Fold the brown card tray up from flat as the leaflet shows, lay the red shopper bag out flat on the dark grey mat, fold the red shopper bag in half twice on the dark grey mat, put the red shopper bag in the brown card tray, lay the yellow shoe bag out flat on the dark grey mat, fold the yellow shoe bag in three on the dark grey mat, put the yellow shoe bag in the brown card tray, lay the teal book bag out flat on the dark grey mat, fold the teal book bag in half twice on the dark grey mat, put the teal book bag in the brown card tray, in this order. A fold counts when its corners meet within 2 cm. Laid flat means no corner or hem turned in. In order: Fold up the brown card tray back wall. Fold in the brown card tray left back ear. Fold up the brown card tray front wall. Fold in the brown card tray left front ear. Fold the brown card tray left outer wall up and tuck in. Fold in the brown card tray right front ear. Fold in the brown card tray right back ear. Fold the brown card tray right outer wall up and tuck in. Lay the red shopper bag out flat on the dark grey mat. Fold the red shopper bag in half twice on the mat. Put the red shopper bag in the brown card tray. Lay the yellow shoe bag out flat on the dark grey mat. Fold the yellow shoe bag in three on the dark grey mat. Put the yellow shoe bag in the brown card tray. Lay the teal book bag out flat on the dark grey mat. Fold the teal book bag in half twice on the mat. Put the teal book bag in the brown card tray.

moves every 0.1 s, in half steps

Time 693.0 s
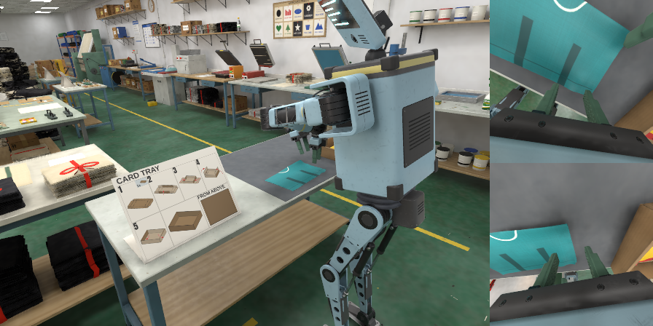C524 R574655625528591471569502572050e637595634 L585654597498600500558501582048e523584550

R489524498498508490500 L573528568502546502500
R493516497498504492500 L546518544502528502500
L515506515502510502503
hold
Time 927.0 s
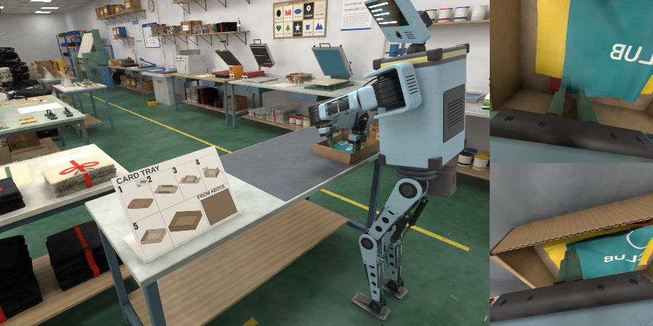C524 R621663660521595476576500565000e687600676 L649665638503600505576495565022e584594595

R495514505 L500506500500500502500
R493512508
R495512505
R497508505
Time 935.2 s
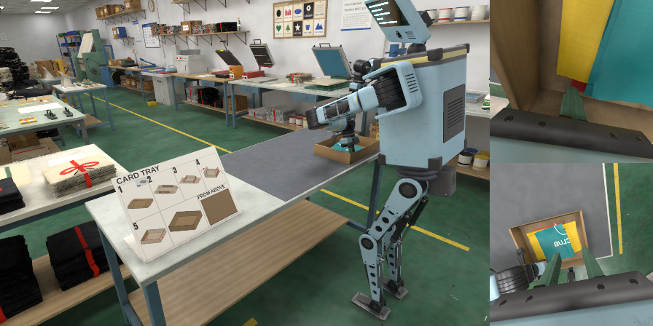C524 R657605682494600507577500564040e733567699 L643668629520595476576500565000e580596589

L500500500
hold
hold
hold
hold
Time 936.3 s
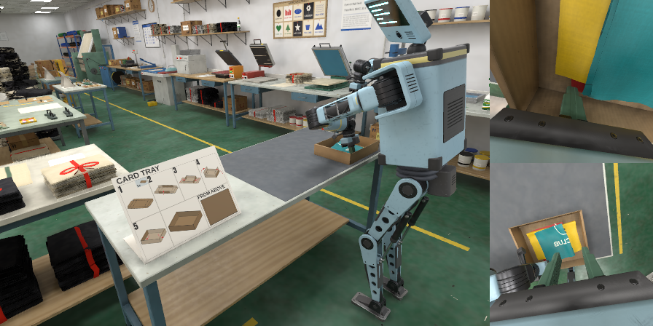C524 R657605682494600507577500564040e733567699 L644668630520595476576500565000e580597589

L506502509
L503502505502500500500
hold
hold
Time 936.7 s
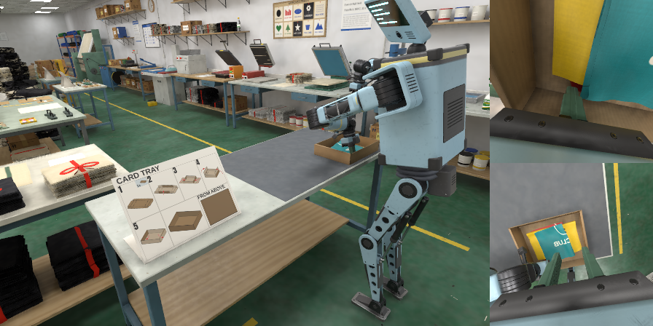C524 R657605682494600507577500564040e733567699 L644668631520595477576500565000e581597590

L497502496
L494502493
L494500491
L494498491
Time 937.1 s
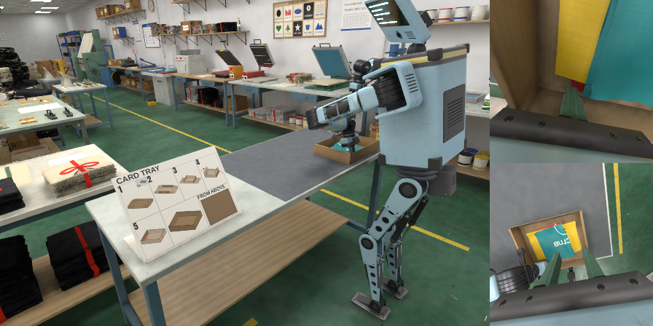C524 R657605682494600507577500564040e733567699 L643668629520595477576499565000e580597589

L495486495
L498474498500500500510
L503476504502500498509
L509486506504500497512
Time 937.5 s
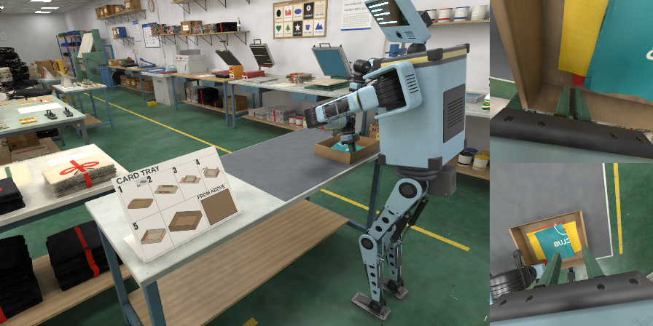C524 R657605682494600507577500564040e733567699 L643664629521595478576498565008e578595589

L512492510505498497500
L515496513507496494522
L515498513509496494500
L515500511507498496504
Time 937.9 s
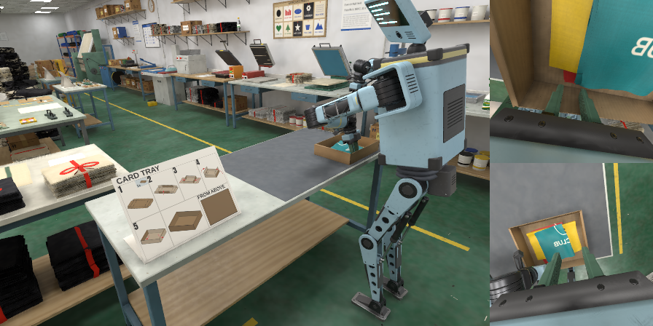C524 R657605682494600507577500564040e733567699 L646663632524595483575493566030e578595588

L512506508505498497500
L508512507504498497500
L503510504
L500504502502500500500
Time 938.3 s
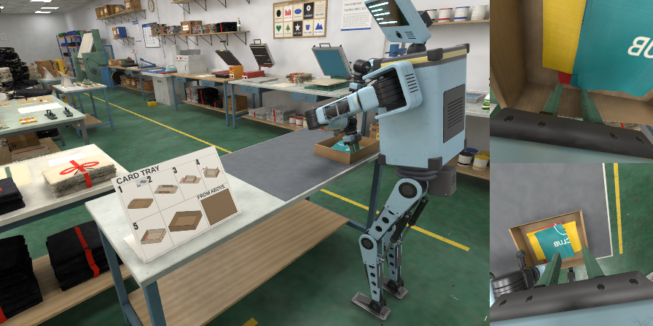C524 R657605682494600507577500564040e733567699 L648664633526595486574489567034e579596588

L500500500
hold
hold
L500504500
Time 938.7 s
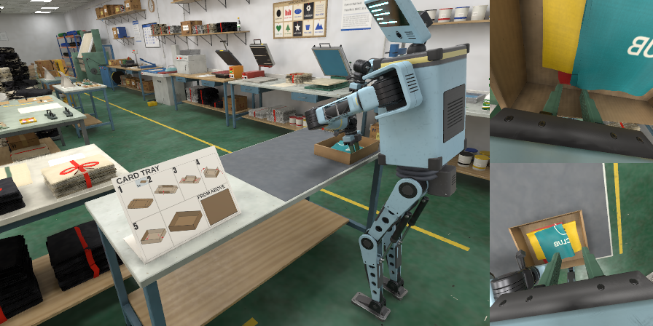C524 R657605682494600507577500564040e733567699 L648664633526596487574489567034e579596588

L500508500
L500510500
L500510500
L500510500500500498500
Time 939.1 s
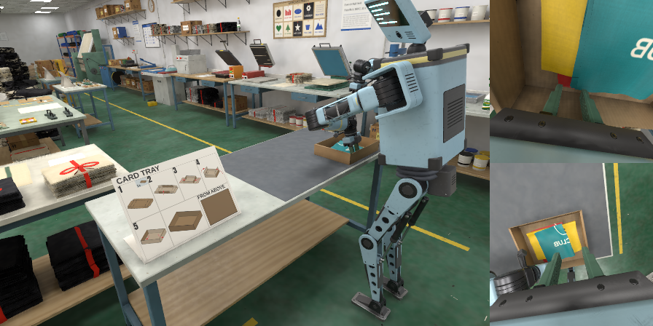C524 R657605682494600507577500564040e733567699 L648667633526595487574489566034e579597588

L500510500
L500510500502500500500
L500510500
L500500500500500500500
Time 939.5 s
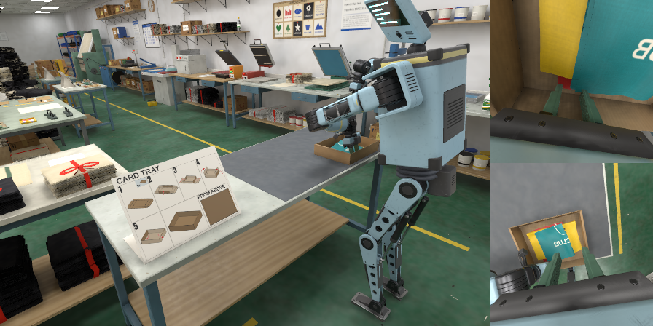C524 R657605682494600507577500564040e733567699 L648668633527595487574488566034e580598587

hold
hold
hold
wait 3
L500502500
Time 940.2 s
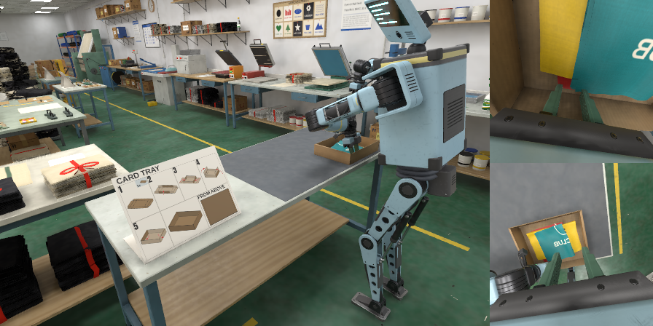C524 R657605682494600507577500564040e733567699 L648667633527595487574488566034e579598588

L500502500502498500500
hold
hold
L502502502502498498495
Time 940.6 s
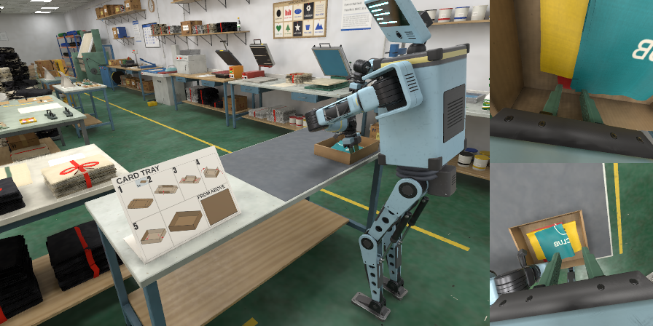C524 R657605682494600507577500564040e733567699 L648667633527595488573487567033e579598587

L505502503503498495489
L505502503503498495500
L505502503
L503502504502500498500
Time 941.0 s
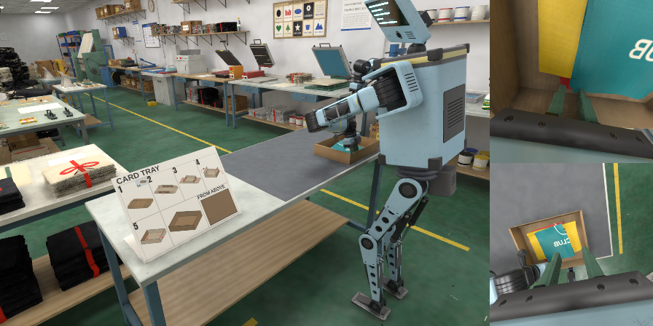C524 R657605682494600507577500564040e733567699 L649667634530595490572484568023e579599586

hold
hold
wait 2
R508516490496516501500 L502500500
R517532482492532502500 L502498500
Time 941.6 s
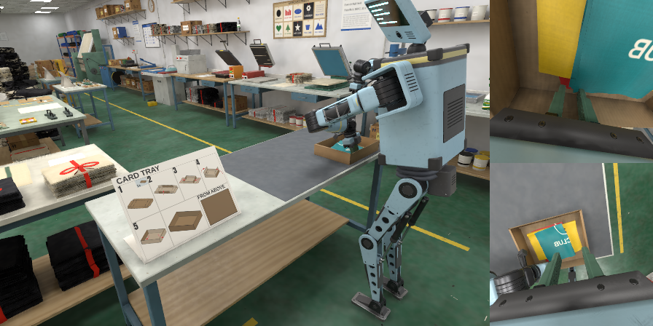C524 R658606681494600506580501561040e733568699 L649667634531595490572484567023e579599586

R520538477492536502500 L502496502
R520536477492536502500 L500494502
R520538477492538502500 L500494500
R518538478492536502497 L500494500
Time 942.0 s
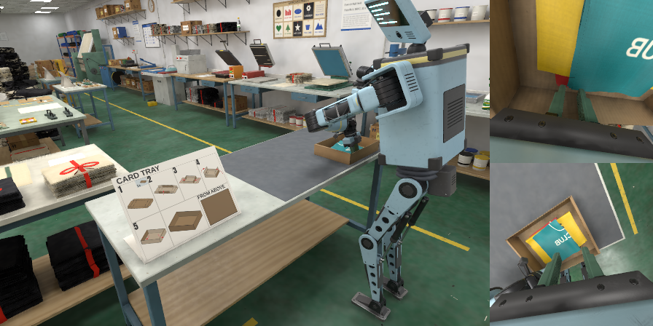C524 R661614677494600502592504539040e738573698 L649666634531595490572484567023e578598586

R518538478492536502497 L500494500
R518538478492536502500 L500494500498500502500
R520538477492536502500 L500494500
R520536477490536500500 L500494500
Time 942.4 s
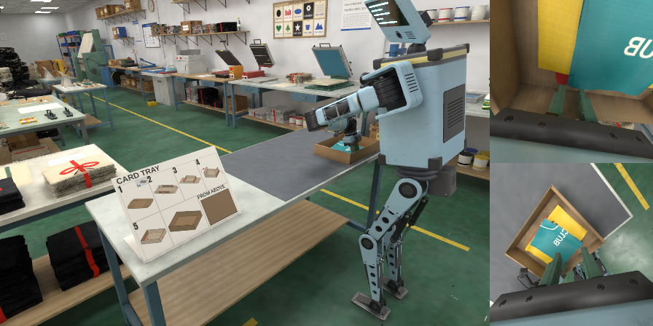C524 R666623671493600498599507508037e743577697 L649665634530595490572485568023e578598587

R518536478490536500500 L500494500
R518536478492536502500 L500496500
R518538478492536502500 L500496500
R518538478492538502500 L500494500500500500505
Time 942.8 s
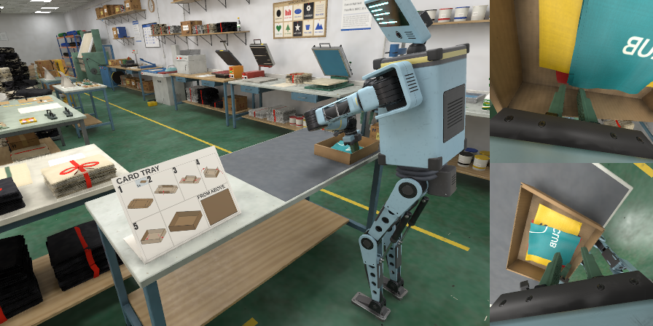C524 R669630667491599494598507483037e748582694 L649664634530595490572485568023e578597587

R517536476492536502500e525510491 L500496500498502500500
R519534474492536502500 L500498500498502502507
R521534471490536500500 L502498500498502502500
R519534472490536500500 L502498500496500503506
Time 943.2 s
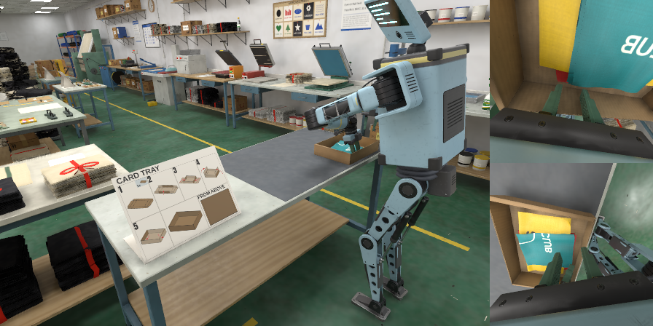C524 R674639660488599490588506453037e754585692 L649663634528595489573486567035e579597588

R519534472492536502500 L500500502497500505500
R518534470492536502500 L500500502497502505507
R520534469490536500500 L500500500497502505500
R519532472490534500500 L500500500496502503500
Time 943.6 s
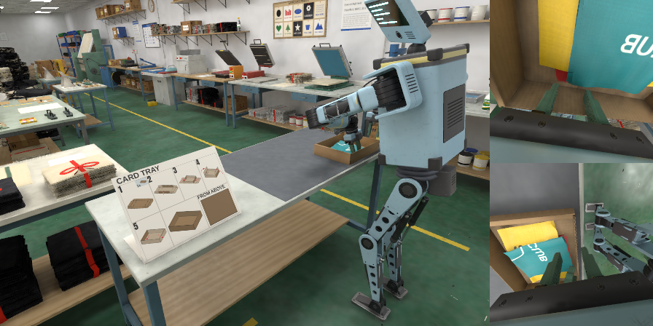C524 R678647654484598487572502430037e759588688 L649663634525596486574490567048e580596590

R511520483496522501500
hold
R500500500500500500500
hold
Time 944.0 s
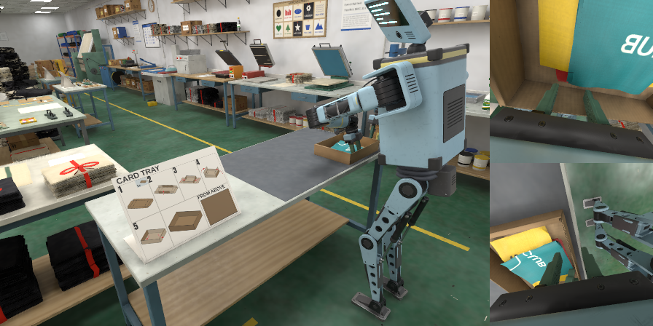C524 R680649652483598486564501423037e761589687 L649663634525596485574491566048e581596590

L500502500
L502506502
L502512502
L502514502
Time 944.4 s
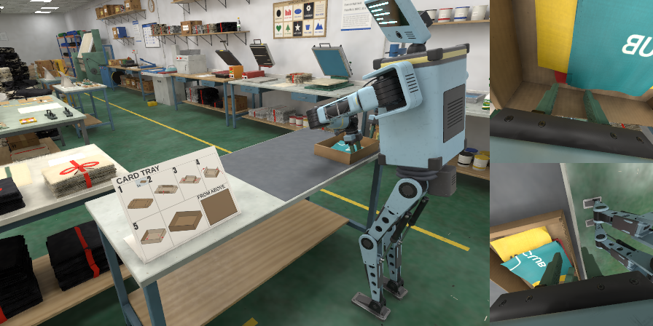C524 R680649652483598486564501424037e761589687 L650665634525596485574491566048e581596591

L502512502
L502508502
hold
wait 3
L500502500
